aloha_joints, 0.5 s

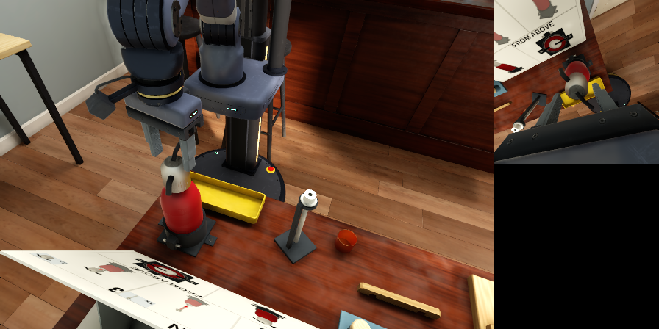R joints -16 44 55 0 80 -156, 599 159 243, 1 0 -100, -13 -99 0, 61. Torso joints 510. Camera 893 398 590, -67 -23 -71, -36 93 4
[-0.286, 0.764, 0.961, -0.001, 1.402, -2.720, 0.55, 0.510]

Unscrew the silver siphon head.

[-0.284, 0.755, 0.936, 0.001, 1.436, -1.762, 0.55, 0.510]
